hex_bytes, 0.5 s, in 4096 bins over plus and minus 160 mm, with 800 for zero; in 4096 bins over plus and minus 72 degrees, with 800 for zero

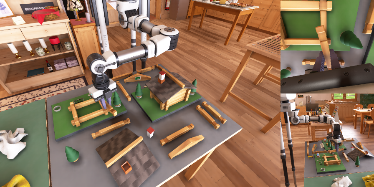R -162 487 452, 0 100 -1, 73 0 68, 17. Base. Camera 1372, 0 67 74, 100 0 0

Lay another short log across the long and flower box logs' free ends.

B3F81C89E7FE800952FFF800800800
